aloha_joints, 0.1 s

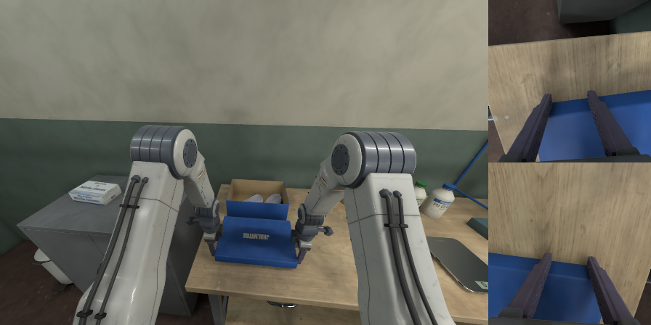R joints -3 37 123 -2 13 -85, 662 -167 923, 10 0 -99, -99 0 -10, 52. L joints -3 37 124 -2 13 -85, 661 166 924, 11 0 -99, 99 0 11, 52. Torso joints 788. Camera 250 8 1557, 87 8 -49, 9 -100 0
[-0.054, 0.648, 2.158, -0.031, 0.230, -1.487, 0.65, -0.052, 0.651, 2.154, -0.034, 0.234, -1.487, 0.65, 0.788]

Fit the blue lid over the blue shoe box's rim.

[-0.056, 0.497, 2.119, -0.014, 0.421, -1.503, 0.65, -0.054, 0.500, 2.117, -0.016, 0.423, -1.504, 0.65, 0.788]
